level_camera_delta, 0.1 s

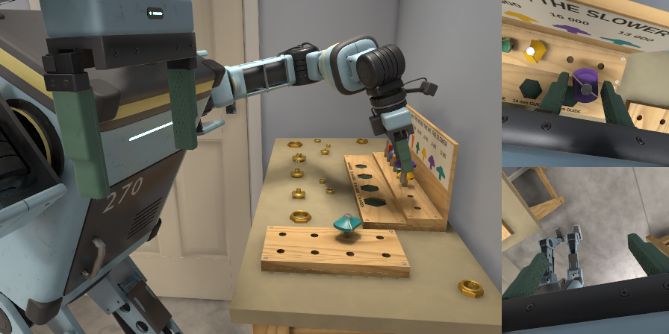R -89 94 305, 0 100 -1, -38 0 -92, 110. L 313 277 779, 30 95 -4, -13 0 -99, 45. Base. Camera 396, -1 33 94, 100 4 0

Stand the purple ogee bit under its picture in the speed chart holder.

R500500500 L526523522500500499490 B500500500
